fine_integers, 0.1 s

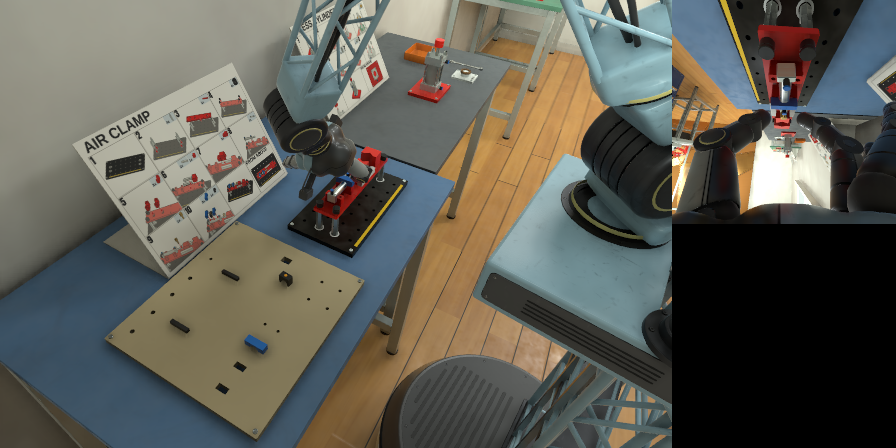R 544 53 991, 9 -64 -76, 99 15 0, 35, tips 0 -30 176, 30 124 157, 0 28 178, -30 124 157. Camera 109 683 1547, 42 -60 -68, -79 -61 5
54434,5345,99056,16576,19224,-6152,3506,0,-3038,17627,3034,12423,15676,0,2798,17846,-3034,12448,15686

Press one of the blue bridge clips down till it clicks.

54514,5062,99469,17876,20640,-4536,1641,0,-2163,17625,3034,12462,15683,0,1936,17843,-3034,12387,15755
